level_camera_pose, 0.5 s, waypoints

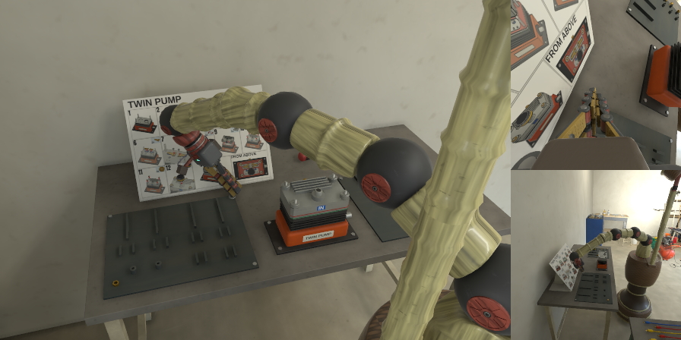R -59 750 944, 56 83 0, 59 -39 -71, 0. Base. Camera 1582, 0 59 81, 100 0 0
R485687486556583500559461429000 B500500500

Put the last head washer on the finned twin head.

R486688487556583500559461429000
